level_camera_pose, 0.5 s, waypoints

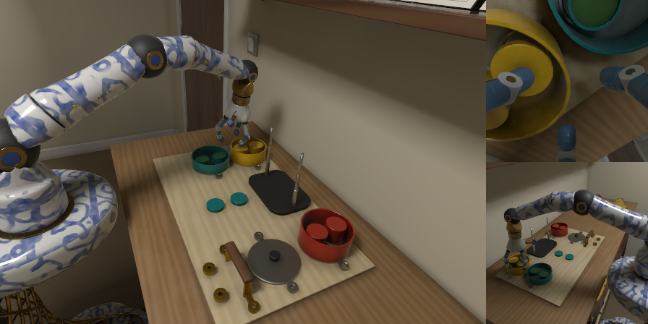R -10 508 940, -13 98 12, -69 -18 70, 63, tips 0 -40 147, 34 19 147, -35 20 146. Base. Camera 589, 3 54 84, 100 -5 0
R497627485487598512431482570063t500500500i500500500m500500500 B500500500

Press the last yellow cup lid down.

R497630485487598512431482570064t500499501
